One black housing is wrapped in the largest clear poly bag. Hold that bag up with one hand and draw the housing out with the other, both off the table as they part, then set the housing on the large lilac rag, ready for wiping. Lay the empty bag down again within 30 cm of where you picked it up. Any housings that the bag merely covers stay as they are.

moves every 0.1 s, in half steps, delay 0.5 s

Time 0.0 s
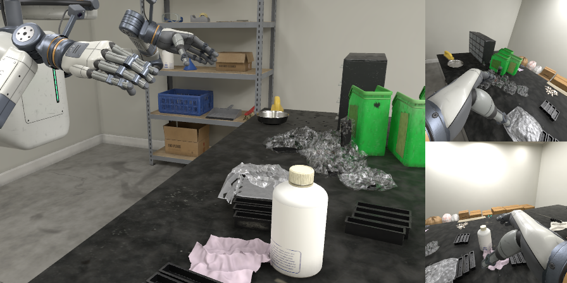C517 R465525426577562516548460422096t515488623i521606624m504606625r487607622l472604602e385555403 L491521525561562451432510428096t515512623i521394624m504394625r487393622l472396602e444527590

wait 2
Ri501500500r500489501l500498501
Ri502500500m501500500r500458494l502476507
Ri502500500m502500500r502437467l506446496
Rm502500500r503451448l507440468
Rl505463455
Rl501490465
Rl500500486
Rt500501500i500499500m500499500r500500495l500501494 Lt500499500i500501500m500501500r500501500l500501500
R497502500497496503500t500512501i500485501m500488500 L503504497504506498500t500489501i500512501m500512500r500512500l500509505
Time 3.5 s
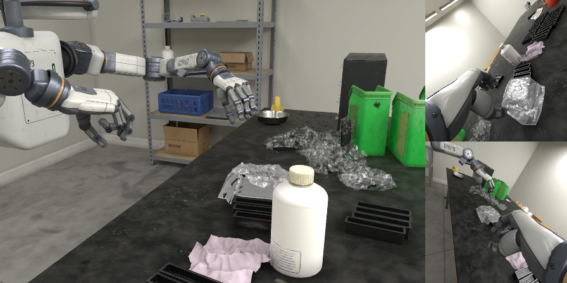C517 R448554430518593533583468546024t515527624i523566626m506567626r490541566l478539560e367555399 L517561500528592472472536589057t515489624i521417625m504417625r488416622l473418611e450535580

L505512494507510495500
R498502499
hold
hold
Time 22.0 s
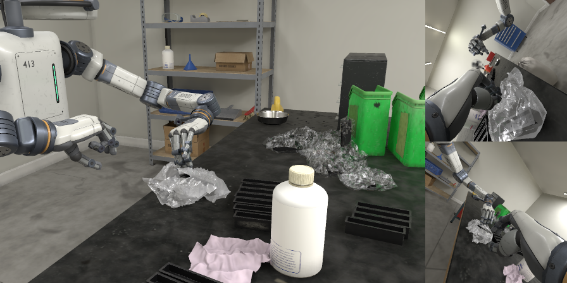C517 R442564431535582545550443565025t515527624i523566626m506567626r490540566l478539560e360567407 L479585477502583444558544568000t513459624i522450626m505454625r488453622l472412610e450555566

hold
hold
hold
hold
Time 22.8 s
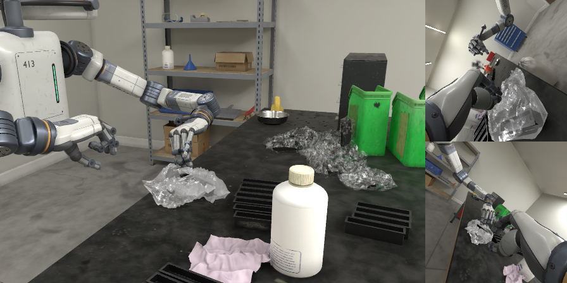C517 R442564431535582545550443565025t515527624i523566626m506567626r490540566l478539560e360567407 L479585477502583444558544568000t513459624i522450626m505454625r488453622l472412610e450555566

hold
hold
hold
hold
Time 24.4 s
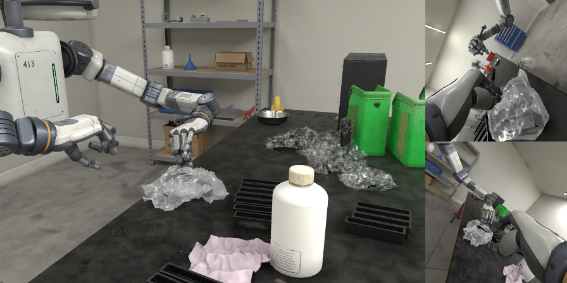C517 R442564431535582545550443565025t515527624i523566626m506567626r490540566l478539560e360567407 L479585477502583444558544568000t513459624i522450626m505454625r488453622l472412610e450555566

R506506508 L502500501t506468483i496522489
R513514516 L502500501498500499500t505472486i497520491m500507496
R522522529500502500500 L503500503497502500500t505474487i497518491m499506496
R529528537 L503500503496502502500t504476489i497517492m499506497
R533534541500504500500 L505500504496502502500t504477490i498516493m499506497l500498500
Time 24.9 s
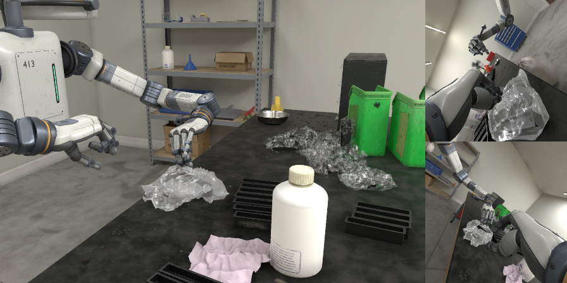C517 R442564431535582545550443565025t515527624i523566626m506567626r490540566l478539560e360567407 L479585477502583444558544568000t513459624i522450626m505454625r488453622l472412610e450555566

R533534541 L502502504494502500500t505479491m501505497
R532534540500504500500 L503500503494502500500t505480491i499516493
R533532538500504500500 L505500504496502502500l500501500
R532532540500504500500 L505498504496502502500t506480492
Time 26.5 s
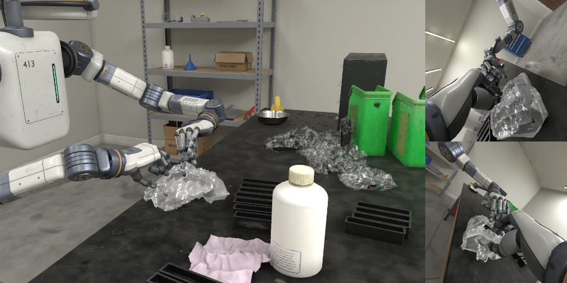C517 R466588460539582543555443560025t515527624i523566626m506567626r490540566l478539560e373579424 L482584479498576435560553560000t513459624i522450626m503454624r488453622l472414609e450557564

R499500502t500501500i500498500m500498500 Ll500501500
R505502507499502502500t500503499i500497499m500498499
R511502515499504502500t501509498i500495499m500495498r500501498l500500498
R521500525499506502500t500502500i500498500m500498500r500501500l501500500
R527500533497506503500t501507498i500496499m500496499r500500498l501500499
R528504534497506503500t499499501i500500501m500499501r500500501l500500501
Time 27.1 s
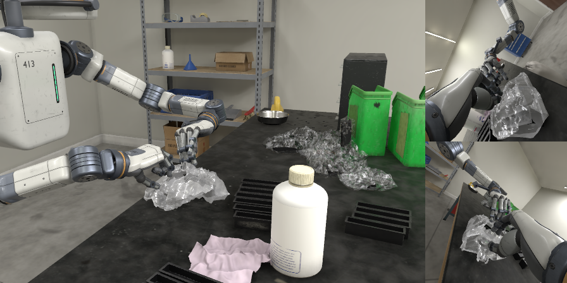C517 R467589461539582542555442560025t515527624i523566626m506567626r490540566l478539560e374580425 L482585479498576435560553560000t513459624i523450626m503454624r488453622l472415609e450557564

R525508532497506503500t500503499i500498499m500498499r499500500l500500499
R516518519499504502500t499497502i500501501m500501501r500500501l500500501
R505528507i500501500
R497534500500502500500
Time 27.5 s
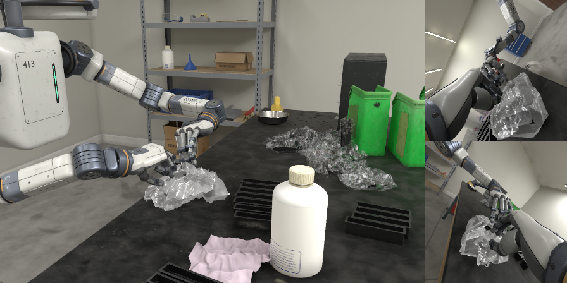C517 R468589464539582541557443560015t516532623i523562625m506563624r490540565l478539559e376580426 L482585479498576435560553560000t513459624i523450626m503454624r488453622l472416609e450557564

R497530497
R497524497
R497516497
R498508499
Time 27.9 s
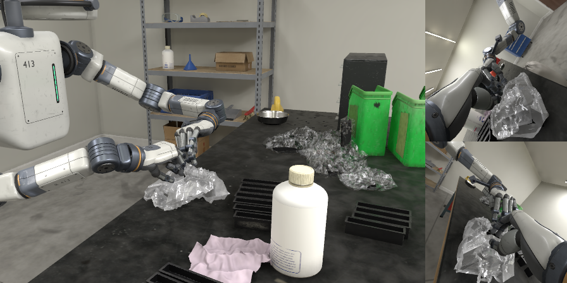C517 R474591470539584538561446558012t515534623i523561625m506561624r490540565l479539559e380580430 L482585479498576435560553560000t513459624i523450626m503454624r488453622l472416609e450557564

hold
hold
hold
hold
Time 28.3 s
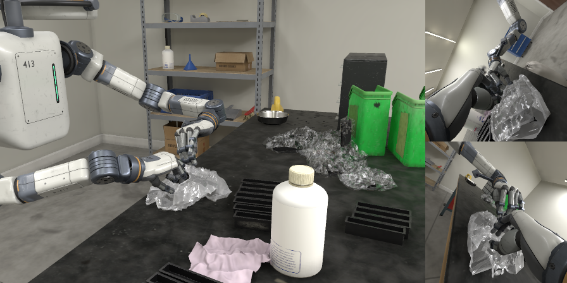C517 R474597470539584538561446557016t515532625i523562625m506562625r490540566l479539560e378582431 L482585479498576435560553560000t513459624i523450626m503454624r488453622l472416609e450557564

R500502500
R498504499
R498508499
R500508497
R498508499
R497508497
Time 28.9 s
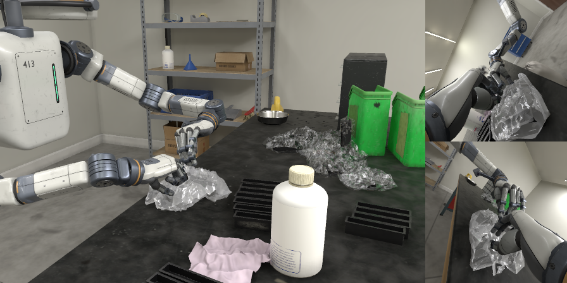C517 R473598470540584537561446557016t515532625i523562625m506562625r490540566l479539560e377582431 L482585479498576435560553560000t513459624i523450626m503454624r488453622l472416609e450557564

R497510497
R498508499
R498508499
R498508499
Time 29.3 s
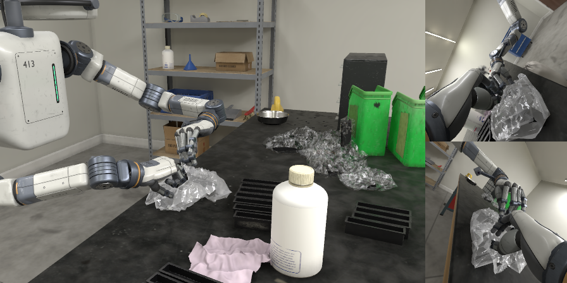C517 R473600470540584538561446557016t515532625i523562625m506562625r490540566l479539560e377582431 L482585479498576435560553560000t513459624i523450626m503454624r488453622l472416609e450557564

R500500500t500499500
hold
Rt500497500
hold
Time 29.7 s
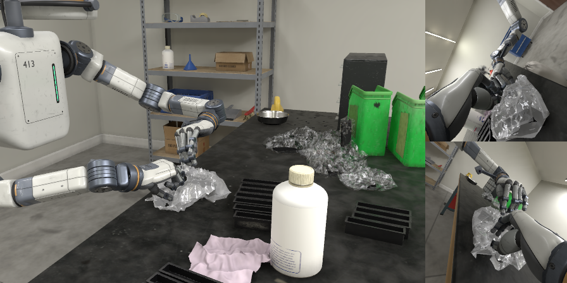C517 R473601469540584537561445557015t515532625i523562625m506562625r490540566l479539560e376582432 L482585479498576435560553560000t513459624i523450626m503454624r488453622l472416609e450557564

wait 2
R500502500
R500504500
L503500503
L509502505
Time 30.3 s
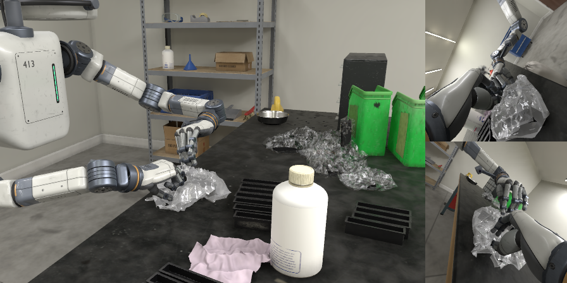C517 R473601469540584537561446558015t515532624i523562625m506562625r490540566l479539560e376582432 L482585479498576435560553560000t513459624i523450626m503454624r488453622l472416609e450557564

L515502510497502500500
L520502514497504500500
L524502515497504500500
Rt500497501 L524502515496502499500
L521502515496502499500
L523502517497504500500
L524502515
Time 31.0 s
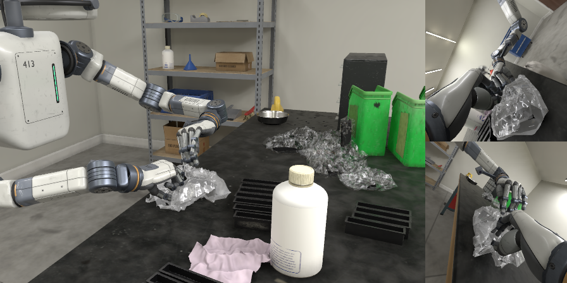C517 R473602469540584538561445557015t515532624i523562625m506562625r490540566l479539560e376582432 L484585481497576435560553559000t513459624i523450626m503454624r488453622l472416609e450557563

L522502514498502499500
L515502513498502499500
L509502508497502500500
L505500504
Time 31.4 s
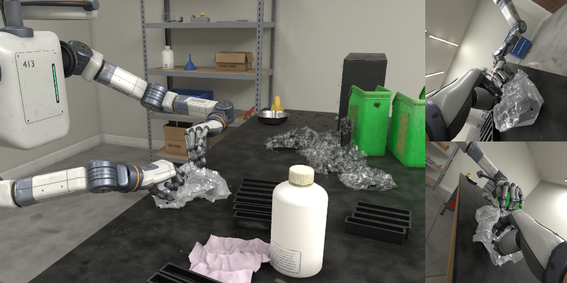C517 R473601469540584537561445557015t515532624i523562625m506562625r490540566l479539560e376582432 L488585484496573432562555556000t513459624i523450626m503454624r488453622l472416609e452556560

Rt500496501
L503500500
hold
hold
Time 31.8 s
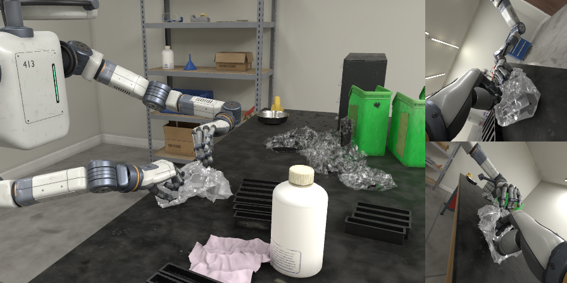C517 R473601469540584537561445557015t515532624i523562625m506562625r490540566l479539560e376582432 L493585487495572431563556554000t513459624i523450626m503454624r488453622l472416609e454553556

L502498501
L503496505
L506492508498500499500
L508488509496502499500
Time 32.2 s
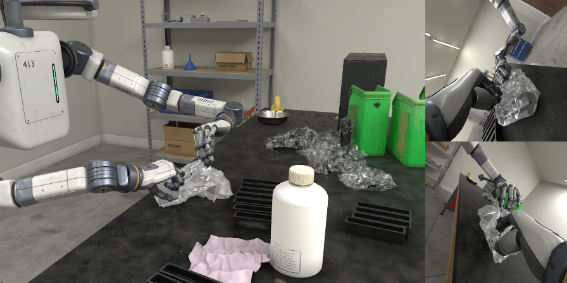C517 R473601469540584537561445557015t515532624i523562625m506562625r490540566l479539560e376582432 L493585487494572431563556553000t513459624i523450626m503454624r488453622l472416609e455553554

L509486511496502499500
Rt500496502 L509486511496502499500
L508490509
Rt500495501 L506494505498500499500
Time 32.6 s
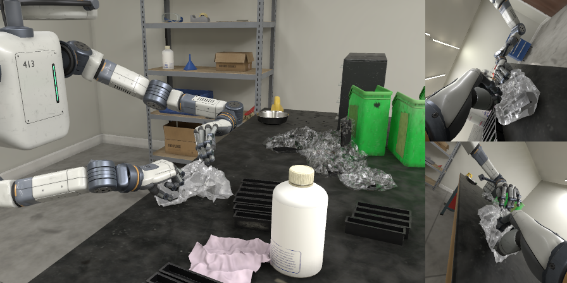C517 R473601469540584538561445557015t515532624i523562625m506562625r490540566l479539560e376582432 L494585488494572431563556553000t513459624i523450626m503454624r488453622l472416609e455553554

R499506502 L503498503498500499500
L502498501
hold
hold
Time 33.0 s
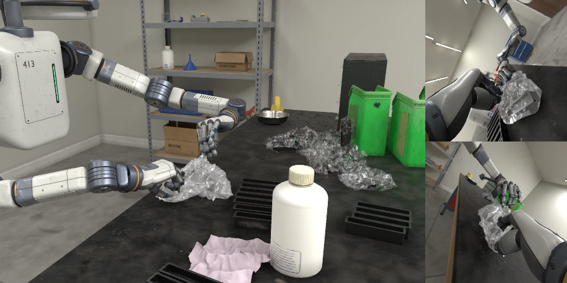C517 R473601469540584538561445557015t515533625i523562625m506562625r490540566l479539560e376582432 L496582490494569428565557550000t513459624i523450626m503454624r488453622l472416609e456551553

hold
Rt500494501
R500502500498500499500
R500498500500500497500
R502490501500500494500
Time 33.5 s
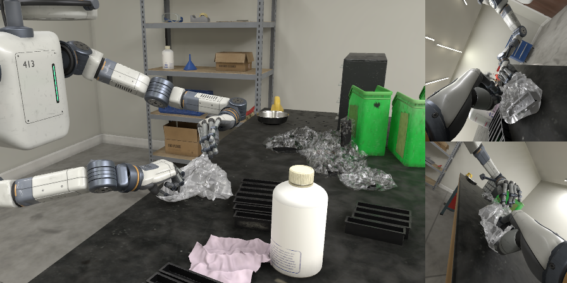C517 R473601469540584537561445557015t515532625i523562625m506562625r490540566l479539560e376582432 L496581491494569428565558550000t513459624i523450626m503454624r488453622l472416609e456550553

R502482501499502492500
R505480504500502487500t500498500
R509484508500502484500t500503499
R514490512499504483500t500504499
R515492513500504482500t500504499
R512496513502502486500
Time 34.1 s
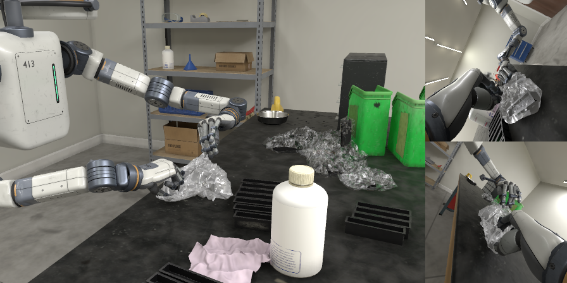C517 R473600470542583537560444558018t515529625i523562625m506562625r490540566l479539560e376582432 L496581491494569428565558550000t513459624i523450626m503454624r488453622l472416609e456550553

R509498508501502490500
R505498504
hold
hold
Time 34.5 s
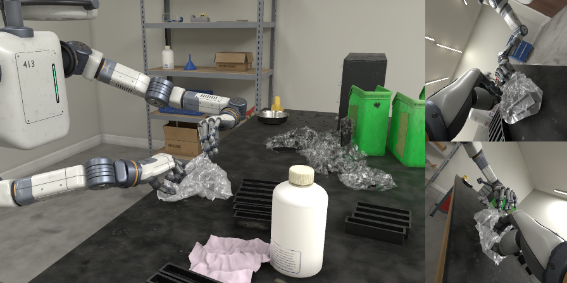C517 R475597471551578536554438557018t515529625i523562625m506562625r490540566l479539560e375583434 L496581491494569428565558550000t513459624i523450626m503454624r488453622l472416609e456550553

R503502503503502500500
R506504505
R511508509506504500500
R515508513507506498500e506502508
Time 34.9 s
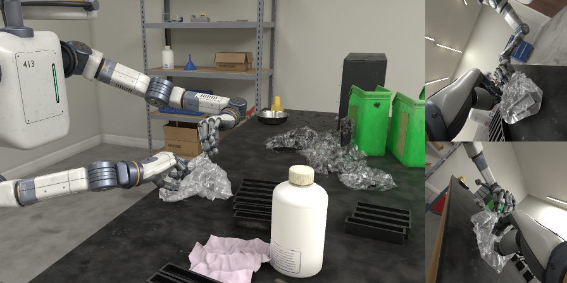C517 R477596473558574535550434556016t515531624i523562625m506562625r490540566l479539560e375584436 L496581491494569428565557550000t513459624i523450626m503454624r488453622l472416609e456550553

R518508515507506498500e510498503
R520504514e514496502
R518500515e518494500
R518498515501500498500e518494497
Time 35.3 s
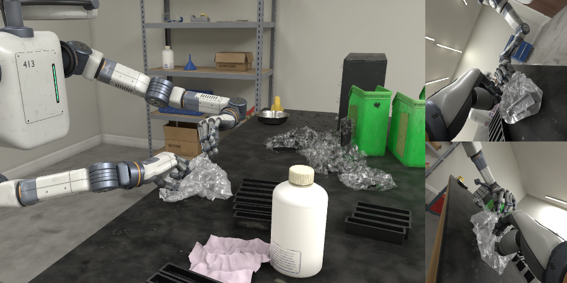C517 R478596474558573536551433554016t515531624i523562625m506562625r490540566l479539560e375585437 L496581491494569428565558550000t513459624i523450626m503454624r488453622l472416609e456550553

R514498512e515494494
R510498506e511496493
Re507496495
R502500501
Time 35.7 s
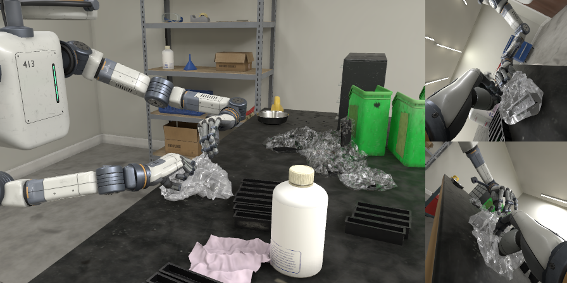C517 R482598477560571537552430550016t515531624i523562625m506562625r490540566l479539560e378584439 L496581491494569428565557550000t513459624i523450626m503454624r488453622l472416609e456550553

hold
hold
hold
hold
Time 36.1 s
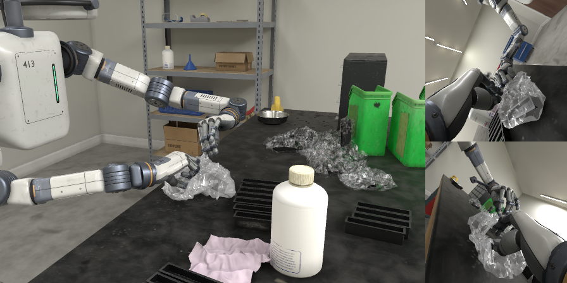C517 R485597479561570537551430549016t515531624i523562625m506562625r490540566l479539560e381583438 L496581491494569428565558550000t513459624i523450626m503454624r488453622l472416609e456550553

R503500503499500502500
R506500505499500504500e510494488
R511504509498500506500e516490484
R514508509496502507500e519490487
R509510508e513492490
R503510503500500503500e506494492
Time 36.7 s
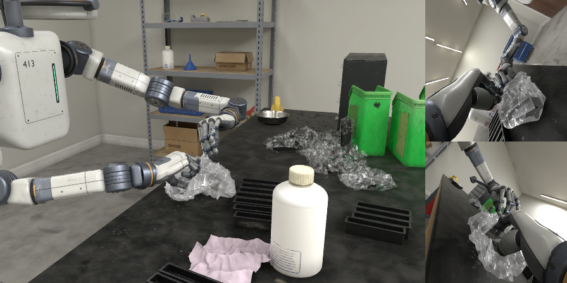C517 R485597479560570537551430549016t515531624i523562625m506562625r490540566l479539560e381583438 L496581491494569428565558550000t513459624i523450626m503454624r488453622l472416609e456550553

R502512501e502494494
R502512501e502496494
R500512500
hold
